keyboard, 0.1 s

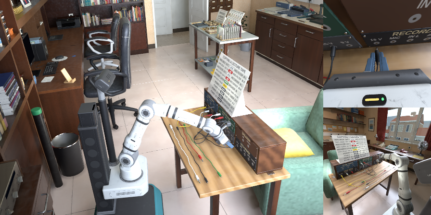R 355 1062 1459, 62 77 14, 23 0 -97, 10. Camera 1862, -3 47 88, 100 7 0

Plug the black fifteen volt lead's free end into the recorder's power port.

> d4 r1 w1 x10
